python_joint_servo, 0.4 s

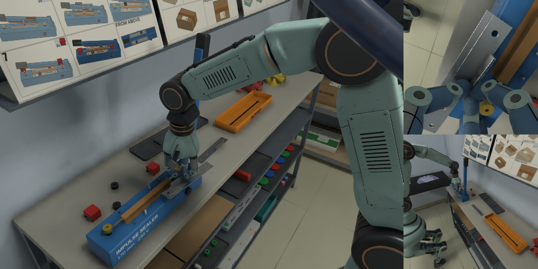R joints -5 8 105 -4 55 13, 436 30 944, 4 -3 -100, 99 -10 4, 0, tips 0 -8 145, 4 4 145, -6 4 145. Torso joints 165. Base. Camera 50 498 1489, 47 -68 -57, -82 -58 1
arm.servo_j([-0.089, 0.134, 1.826, -0.062, 0.953, 0.224])
arm.gripper.move(0.000)
arm.move_thumb(0.000, -0.008, 0.145)
arm.move_index(0.004, 0.004, 0.145)
arm.move_middle(-0.006, 0.004, 0.145)
torso.move(0.165)
base.move(0.000, 0.000, 0.000)

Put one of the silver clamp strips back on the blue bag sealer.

arm.servo_j([-0.243, 0.305, 1.558, -0.108, 1.060, 0.384])
arm.gripper.move(0.049)
arm.move_thumb(0.000, 0.025, 0.119)
arm.move_index(-0.032, -0.019, 0.101)
arm.move_middle(0.032, -0.018, 0.103)
